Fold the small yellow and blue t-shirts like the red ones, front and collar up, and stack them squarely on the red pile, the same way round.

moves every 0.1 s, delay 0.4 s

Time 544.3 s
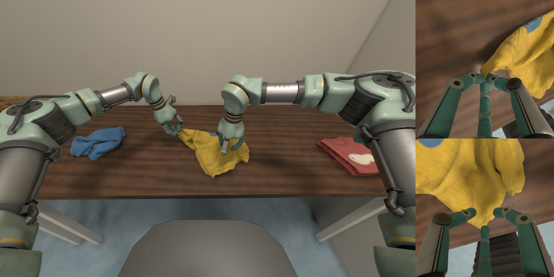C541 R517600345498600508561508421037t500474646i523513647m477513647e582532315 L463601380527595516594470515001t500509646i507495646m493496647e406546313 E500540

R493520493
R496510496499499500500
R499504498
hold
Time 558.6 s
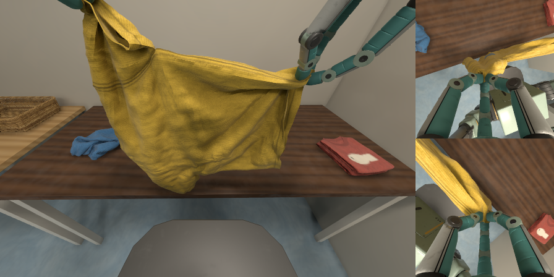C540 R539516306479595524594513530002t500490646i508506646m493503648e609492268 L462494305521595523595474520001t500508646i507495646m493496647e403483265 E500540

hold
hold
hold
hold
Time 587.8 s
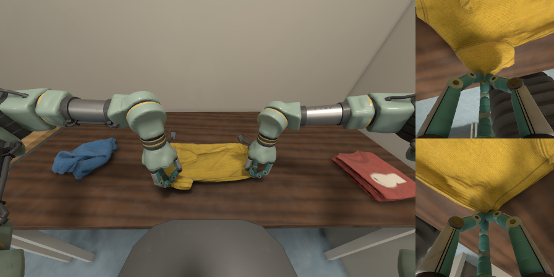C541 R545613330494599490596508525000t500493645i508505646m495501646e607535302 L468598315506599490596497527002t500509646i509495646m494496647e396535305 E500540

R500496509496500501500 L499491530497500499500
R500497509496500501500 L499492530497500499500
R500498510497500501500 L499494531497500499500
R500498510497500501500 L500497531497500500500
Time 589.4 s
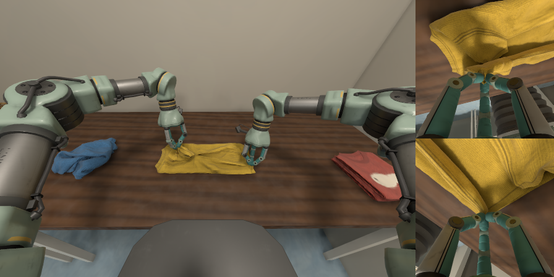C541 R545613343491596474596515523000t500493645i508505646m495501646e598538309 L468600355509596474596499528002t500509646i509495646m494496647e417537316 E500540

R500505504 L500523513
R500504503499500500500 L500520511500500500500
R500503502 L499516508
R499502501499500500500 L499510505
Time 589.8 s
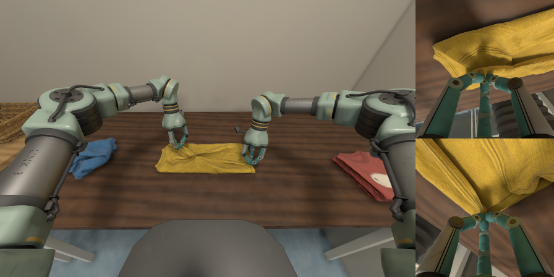C541 R545616346491596472596516523000t500493645i508505646m495501646e595539311 L468609362509596472596500528002t500509646i509495646m494496647e424543319 E500540

L499506501
L500502499500500500500
hold
hold
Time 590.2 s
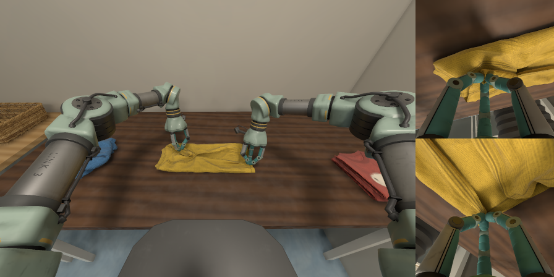C541 R545617347491595471596516522000t500493645i508505646m495501646e594540311 L468614365509595471596500528002t500509646i509495646m494496647e428547320 E500540

hold
hold
hold
hold
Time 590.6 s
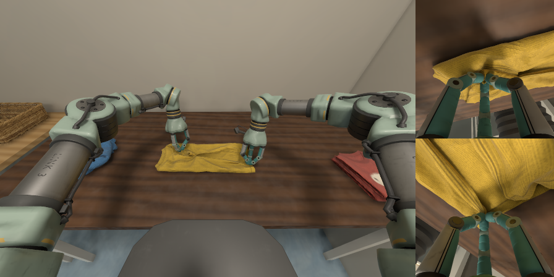C541 R545617347491595471596516522000t500493645i508505646m495501646e594541312 L468616366509595471596500528002t500509646i509495646m494496647e429548321 E500540

L499499498
hold
hold
R500499501 L499499499
R500499504 L499499500
R500499506 L500500501
R500499506 L500500501
R500499504
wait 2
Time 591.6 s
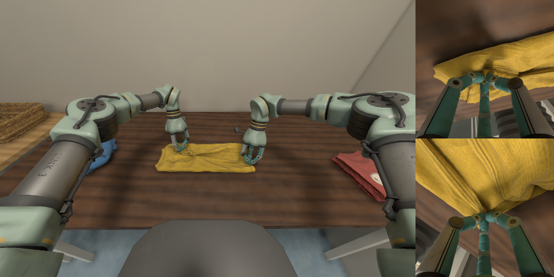C541 R545617349491595471596516522000t500493645i508505646m495501646e593541312 L467616367509595471596500528002t500509646i509495646m494496647e430548321 E500540

hold
R500500500t500528479i465479466m535481464 L500500499t500471479i465521467m536521463
R500500501t500518487i475484478m525487477 L500500500t500481486i474515478m526515475
R500500502t500498497i496497494m502500494 L500500501t500501497i495503494m504502493
R501499502t500483501i513506500m485510500 L499499502t500515501i511494500m486492499
R501498503t500481502i516508502m482513502 L499498503t500518502i514492502m483490501
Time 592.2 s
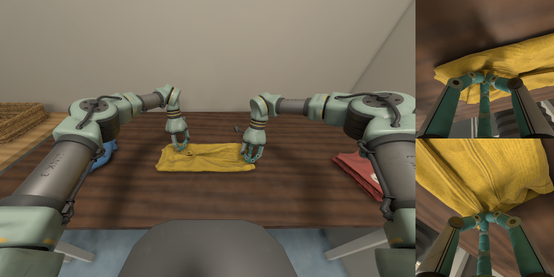C541 R545618350491595471596516522000t500493645i508506646m495501646e592541313 L468616367509595471596500528002t500509646i509495646m494496647e431549321 E500540

R501497503t500484503i517509504m484511503 L499498503t500516502i516490503m483490502
R501496504t500494501i508504502m492505501 L500497503t500506501i508495502m492495501
R502495505t500499500 L500495504t500500501i502499500m498499500
R502491506 L500491505t500499500i498501500m501501500
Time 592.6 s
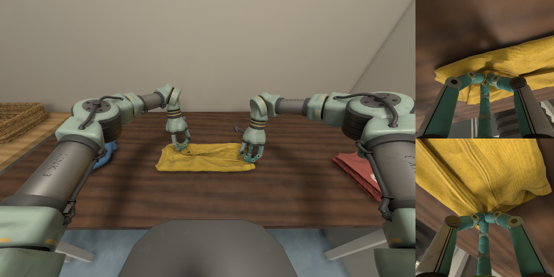C541 R545618351491595471596516522004t500488644i508505643m493503644e591542313 L468616368509595471596500528007t500513644i510494644m491495644e432549321 E500540

R502487505 L500486506t500494498i492505497m508504498
R501484503502503499500i500501500 L499484504502501500500t500499499i499500500m501500500
R501482500504505498500 L497482501504503499500t500501500
R500477498506509497500 L493478499507505499500
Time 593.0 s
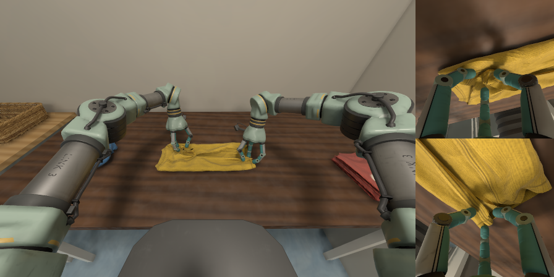C541 R546617353491595471596516522037t500474647i523513647m477513646e590541314 L468616370509595471596500528038t500527647i524486647m476486646e436549322 E500540

R498472496507512497500 L488473499509507498500
R497470495507515497500 L484471499509509498500
R497470492507516498500 L481472499509510498500
R496474488506517498500i500499500 L480475499507511498500
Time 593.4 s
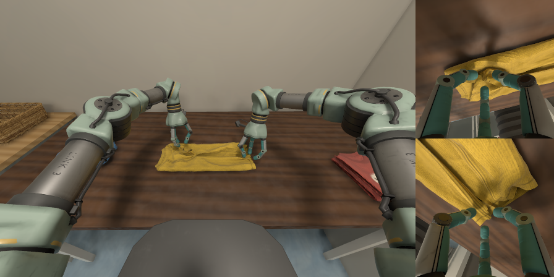C541 R547612354491596474597514519037t500474647i523513647m477513646e591537312 L467611372509596473596499526034t500525646i521487646m479487646e435546321 E500540

R495478483505518498500 L478479499506512498500
R493480477504519499500e513485487 L476481499505513499500
R491480472504519499500e514485486 L472482499505513499500
R490479465504519499500 L468481499505513499500
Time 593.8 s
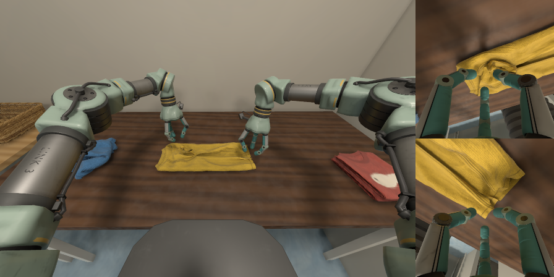C541 R546602353491598483599510503037t500474647i523513647m477513646e597531308 L462601373508598483599494515035t500526646i522487646m478487646e425538319 E500540

R488479462504519499500 L465481499505512499500
R489481462504517499500 L466483498504511499500
R490483466503515499500 L469485499504510499500
R492487473502512499500 L476488499503508499500
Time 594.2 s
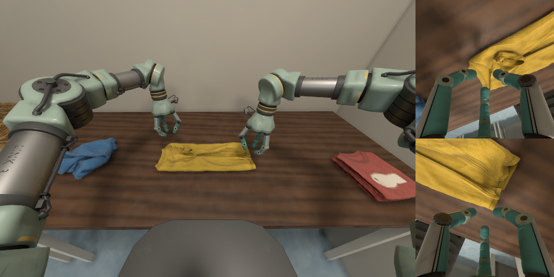C541 R543596346489599491598509481037t500474647i523513647m477513646e602526303 L453595374508599488600492500035t500526646i522487646m478487646e418534315 E500540

R494490481501508500500 L483491499
R496494488500505500500 L490494499501503500500
hold
hold
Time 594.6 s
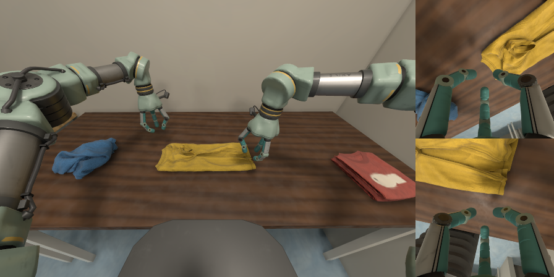C541 R540590334490599498592509463037t500474647i523513647m477513646e606522298 L442590374508599492599491486035t500526646i522487646m478487646e411531312 E500540

L500499498
hold
hold
B499503496
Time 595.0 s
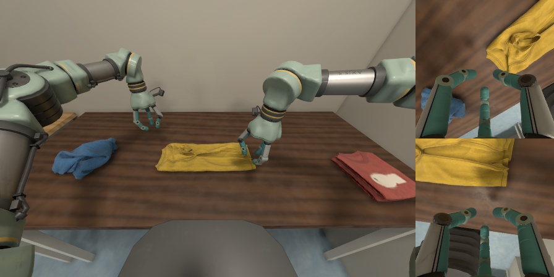C541 R539588330490599499590509457037t500474647i523513647m477513646e606521297 L439588374508599493598491482035t500526646i522487646m478487646e410530311 E500540

B497512484
B495526466
R497498498 B494538450
B492547440
B491551435
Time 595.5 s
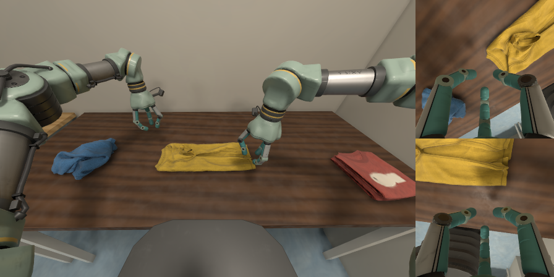C541 R538588330489599499590509457037t500474647i523513647m477513646e605521297 L438588374508599493598491483035t500526646i522487646m478487646e408530311 E500540

B491551434
B493546439
B494537450
B495526465
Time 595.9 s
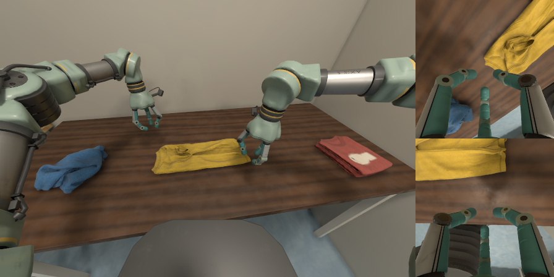C541 R538588330490599499590509457037t500474647i523513647m477513646e606521301 L438588374508599493598491482035t500526646i522487646m478487646e409530309 E500540

B497513482
hold
hold
hold
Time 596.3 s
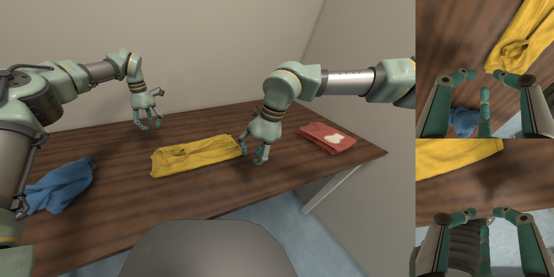C541 R539588330490599499590509457037t500474647i523513647m477513646e608521298 L439589374508599493598491482035t500526646i522487646m478487646e411530312 E500540

hold
hold
hold
hold
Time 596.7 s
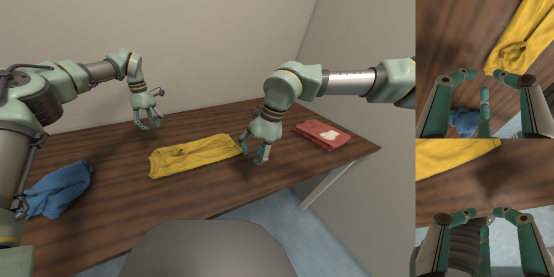C541 R539588330489599499590509457037t500474647i523513647m477513646e606521297 L439588374508599493598491482035t500526646i522487646m478487646e410530311 E500540

hold
R492499499500501500500 L501500498500498500500
R482499499501502499500 L500501497500496500500
R469500500501504499500 L500503495500493501500
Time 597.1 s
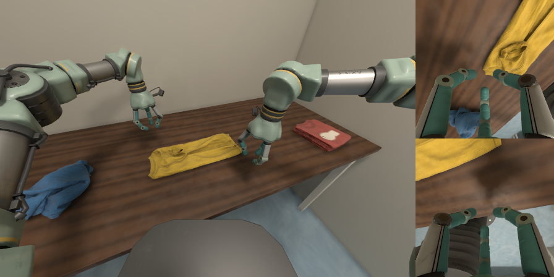C541 R539588330490599499590509457037t500474647i523513647m477513646e607521297 L439588374508599493598491482035t500526646i522487646m478487646e410530311 E500540

R459500500501506499500 L499505495500491501500
R451501500501507499500 L500506494499489501500
R447502500501507498500 L500507494499488501500
R445503500502508498500 L501507494499487501500
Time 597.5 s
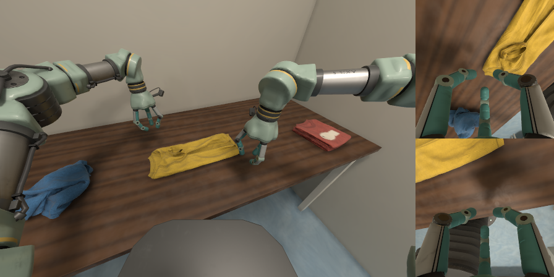C541 R534588330490600500589508455037t500474647i523513647m477513646e602520300 L439589374508599494599491486035t500526646i522487646m478487646e409530311 E500540

R445503500502508498500 L501507493499487501500
R445504500502509498500 L501507493499486501500
R445504500502509498500 L500508493499486501500
R445505500502509498500 L500509494500485502500
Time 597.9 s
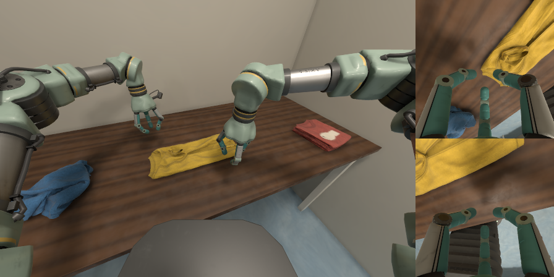C541 R516589331493600502585507448037t500474647i523513647m477513646e587519308 L439592372507600494600493500035t500526646i522487646m478487646e407531310 E500540

R445506500502510498500 L501509494499484502500
R446507500503510498500 L502510494499482502500
R447508500503511498500 L502511494499482501500
R451509500503511498500 L501512494499482501500
